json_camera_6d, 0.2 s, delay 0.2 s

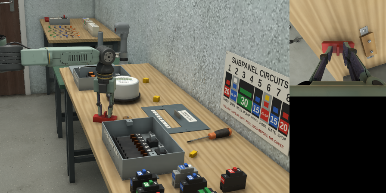R -169 64 1587, -3 94 35, 99 7 -11, 30. Base. Camera 1473, 3 -94 -34
{"arm": {"position": [-0.169, 0.064, 1.587], "rotation": [0.131, -0.340, 0.931, 0.991, 0.075, -0.112], "gripper": 0.030}, "base": [0.000, 0.000, 0.000]}

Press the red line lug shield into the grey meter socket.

{"arm": {"position": [-0.168, 0.065, 1.586], "rotation": [0.132, -0.339, 0.931, 0.991, 0.074, -0.113], "gripper": 0.000}, "base": [0.000, 0.000, 0.000]}
